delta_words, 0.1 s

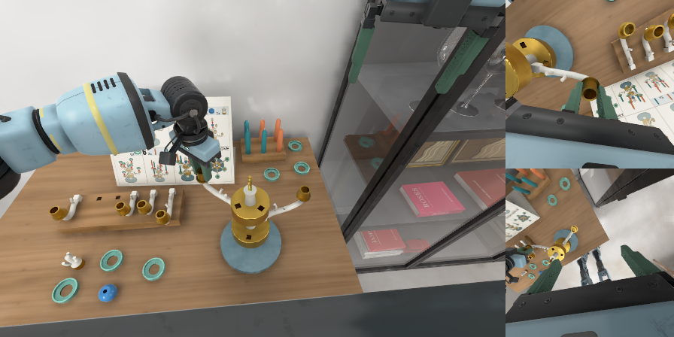R 209 161 313, 1 100 0, 97 -1 -25, 110. L -128 445 374, 0 100 0, -80 0 60, 27. Base. Camera 663, 0 75 66, 100 0 0

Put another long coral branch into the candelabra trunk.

R right 0 L right 1 down 2 tipaway 0 close 27 B500500500
